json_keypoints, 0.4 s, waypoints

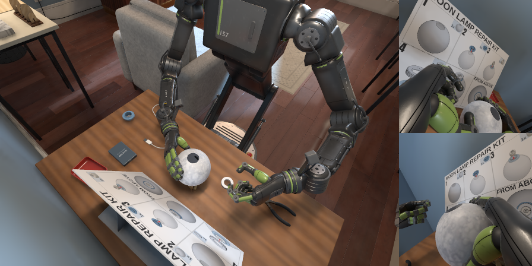R 468 107 95, 1 97 -25, 91 10 40, 96, tips -5 -6 121, 23 123 115, 3 123 122, -14 120 117, -29 108 99. L 474 243 169, 10 -97 -21, -100 -10 -1, 25, tips 16 -19 106, 16 -74 108, 6 -44 74, -10 -40 66, -22 -39 60. Base. Camera 737 298 699, -50 -33 -80, -60 80 5
{"right": {"points": [467.3, -8.9, 124.4, 415.2, 101.6, 71.1, 520.7, 113.0, 118.0], "thumb": [-4.6, -5.8, 120.9], "index": [23.3, 122.9, 115.4], "middle": [3.2, 123.1, 122.0], "ring": [-14.0, 119.5, 117.0], "little": [-28.9, 108.5, 99.3]}, "left": {"points": [462.4, 359.4, 194.6, 451.5, 240.5, 169.2, 496.1, 244.8, 169.5], "thumb": [16.4, -19.2, 106.3], "index": [16.4, -74.5, 107.7], "middle": [6.2, -43.5, 74.2], "ring": [-9.7, -40.4, 65.9], "little": [-21.5, -39.4, 59.5]}, "base": [0.0, 0.0, 0.000]}

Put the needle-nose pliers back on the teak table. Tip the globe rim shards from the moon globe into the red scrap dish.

{"right": {"points": [451.5, -56.1, 152.8, 419.6, 59.6, 94.9, 523.1, 56.2, 147.4], "thumb": [-4.8, 12.5, 124.1], "index": [21.6, 119.1, 117.5], "middle": [3.3, 116.5, 124.5], "ring": [-12.7, 113.2, 119.6], "little": [-29.0, 109.0, 98.9]}, "left": {"points": [463.1, 359.0, 195.2, 452.1, 240.1, 169.7, 496.8, 244.4, 170.0], "thumb": [16.3, -19.3, 106.3], "index": [16.2, -75.1, 107.7], "middle": [6.3, -43.7, 73.7], "ring": [-9.7, -40.4, 65.1], "little": [-21.3, -39.5, 59.6]}, "base": [-0.1, 0.2, 0.000]}
